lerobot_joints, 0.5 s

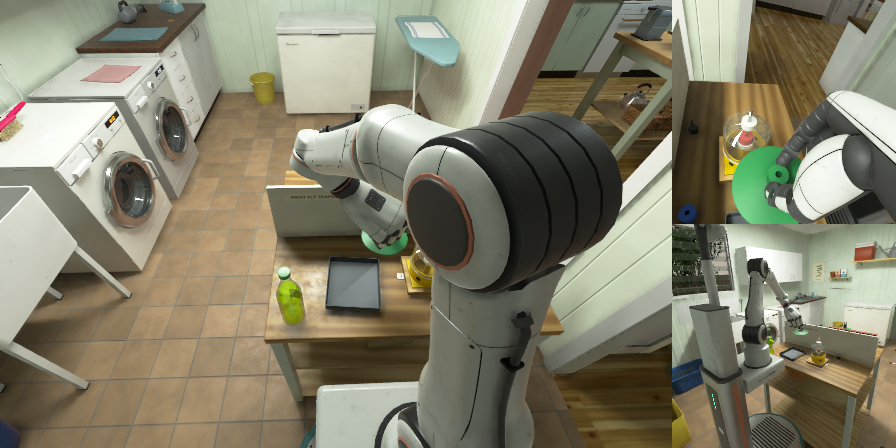R joints -22 12 112 -64 97 134, 515 9 252, 27 -16 -95, -54 -84 -1, 10, tips 21 44 176, 22 88 178, 9 63 93, -14 60 83, -30 58 76. Torso joints 526. Base. Camera 20 154 827, 67 -3 -74, -4 -100 0
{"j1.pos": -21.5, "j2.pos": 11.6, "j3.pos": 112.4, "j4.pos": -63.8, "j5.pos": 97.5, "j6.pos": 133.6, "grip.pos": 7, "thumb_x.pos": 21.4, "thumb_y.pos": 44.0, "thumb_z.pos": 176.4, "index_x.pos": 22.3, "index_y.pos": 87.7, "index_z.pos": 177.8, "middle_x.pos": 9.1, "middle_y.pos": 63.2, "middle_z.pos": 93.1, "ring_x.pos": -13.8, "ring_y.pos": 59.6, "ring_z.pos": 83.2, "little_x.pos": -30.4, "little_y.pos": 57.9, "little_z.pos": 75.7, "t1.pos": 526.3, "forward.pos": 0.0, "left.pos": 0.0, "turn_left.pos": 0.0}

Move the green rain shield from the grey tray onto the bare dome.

{"j1.pos": -7.2, "j2.pos": 4.9, "j3.pos": 120.0, "j4.pos": -67.4, "j5.pos": 82.1, "j6.pos": 126.3, "grip.pos": 0, "thumb_x.pos": 22.2, "thumb_y.pos": 50.7, "thumb_z.pos": 174.9, "index_x.pos": 23.0, "index_y.pos": 81.6, "index_z.pos": 176.2, "middle_x.pos": 9.0, "middle_y.pos": 62.6, "middle_z.pos": 93.7, "ring_x.pos": -13.9, "ring_y.pos": 59.1, "ring_z.pos": 83.3, "little_x.pos": -29.9, "little_y.pos": 57.7, "little_z.pos": 76.3, "t1.pos": 526.4, "forward.pos": 0.0, "left.pos": 0.0, "turn_left.pos": 0.0}
